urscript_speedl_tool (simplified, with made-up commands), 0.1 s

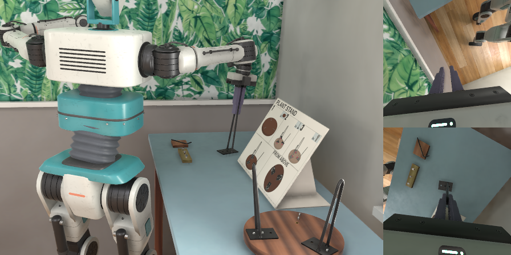R 210 481 1854, -12 99 -7, 87 13 48, 8. L -478 386 1963, 0 100 0, -12 0 -99, 18. Base. Camera 666, 1 29 96, 100 -3 0

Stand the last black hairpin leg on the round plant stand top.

right: speedl(in_tool([-0.072, -0.056, -0.141, 0.00, -0.04, -0.24]), a=5)
right: rq_move(255)
left: speedl(in_tool([0.000, 0.000, 0.000, 0.00, 0.00, 0.00]), a=5)
left: rq_move(219)
set_base([0.000, 0.000, 0.00])
